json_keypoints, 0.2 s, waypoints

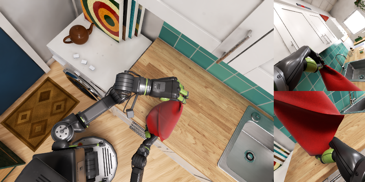R 473 228 1019, -6 92 -38, 100 7 0, 0, tips 15 40 125, 24 48 125, 8 49 126, -10 43 56, -22 41 51. L 531 257 1468, 77 -21 -60, -58 16 -80, 0, tips 14 -38 125, 24 -50 125, 6 -50 126, -10 -43 56, -22 -42 51. Camera 279 129 2083, 14 28 -95, 98 -14 10
{"right": {"points": [481.3, 117.1, 1064.3, 463.5, 227.1, 1018.8, 483.5, 228.5, 1018.8], "thumb": [15.4, 39.7, 124.7], "index": [24.3, 47.9, 124.8], "middle": [8.2, 49.1, 126.3], "ring": [-9.6, 42.7, 55.9], "little": [-21.7, 41.4, 50.7]}, "left": {"points": [438.6, 282.4, 1540.0, 525.2, 258.3, 1459.9, 536.8, 255.2, 1475.9], "thumb": [13.5, -38.3, 125.2], "index": [23.7, -49.8, 125.4], "middle": [5.8, -49.8, 126.2], "ring": [-10.0, -43.4, 55.7], "little": [-21.8, -41.8, 50.8]}}

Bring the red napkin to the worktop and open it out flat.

{"right": {"points": [451.7, 90.0, 1066.9, 432.7, 199.5, 1020.5, 453.4, 201.1, 1020.4], "thumb": [17.0, 59.5, 116.8], "index": [21.1, 39.9, 121.3], "middle": [5.1, 38.2, 120.1], "ring": [-9.7, 43.0, 55.8], "little": [-21.2, 41.2, 50.9]}, "left": {"points": [440.8, 305.2, 1526.4, 527.2, 282.0, 1445.9, 539.1, 278.8, 1462.1], "thumb": [17.4, -59.7, 116.9], "index": [21.1, -40.0, 121.7], "middle": [5.0, -40.6, 121.3], "ring": [-10.4, -43.0, 55.6], "little": [-21.2, -41.0, 51.2]}}
